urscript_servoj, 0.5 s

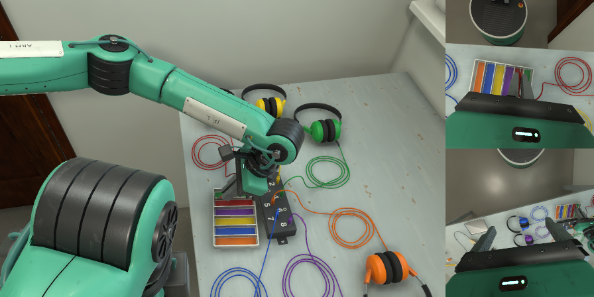R joints 107 33 -88 102 -74 97 -109, 547 -111 338, 0 0 -100, 0 100 0, 110. L joints 75 21 -86 52 -86 107 -152, 662 214 51, -50 3 -87, 6 100 1, 6. Torso joints 636. Camera 612 -236 764, 5 63 -77, 100 -8 0
servoj([1.8637, 0.5737, -1.5443, 1.7873, -1.2922, 1.6964, -1.9056]) # right
rq_move(0) # right
servoj([1.3133, 0.3728, -1.5027, 0.9055, -1.5095, 1.8634, -2.6456]) # left
rq_move(240) # left
set_torso([0.636])

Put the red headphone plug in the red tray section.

servoj([1.2976, 0.3481, -1.5113, 0.8537, -1.5209, 1.8447, -2.6759]) # left
rq_move(205) # left
